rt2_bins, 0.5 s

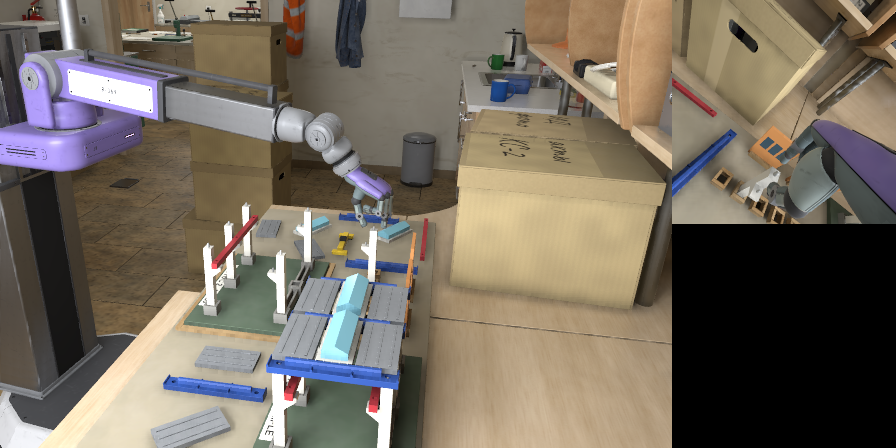R 894 -67 181, 0 0 -100, 99 11 0, 13, tips 15 25 122, 15 70 123, 6 37 87, -8 31 78, -18 32 71. Base. Camera 1152 -1245 673, -26 89 -38, 96 29 2

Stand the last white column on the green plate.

0 128 127 105 127 130 130 246 129 135 126 129 120 127 128 128 127 128 127 127 129 128 127 128 128 128
